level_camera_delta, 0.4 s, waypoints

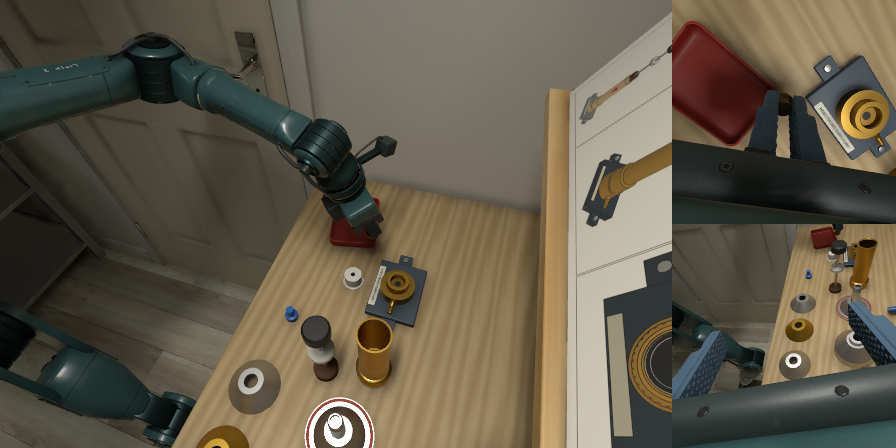R -235 310 -110, 10 41 91, 99 -3 -9, 110. L 25 515 423, 32 94 11, 34 0 -94, 12. Base. Camera 591, -6 77 64, 100 7 0

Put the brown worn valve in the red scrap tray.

R500500500 L471514573500482500495 B500500500
